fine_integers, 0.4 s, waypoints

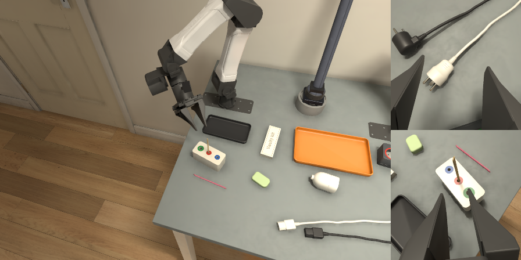R 282 -337 117, 57 54 -62, 69 -72 1, 30. L 308 340 117, 64 -26 -72, -53 -83 -16, 75. Camera 748 -175 744, -57 -22 -80, -30 95 -5
28165,-33696,11744,-23843,-9681,-11623,2955,30810,33991,11725,27257,-8822,11448,7500

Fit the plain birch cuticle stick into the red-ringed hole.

27217,-34642,13847,-23797,-9754,-11730,2955,30811,33991,11727,27256,-8823,11449,7500
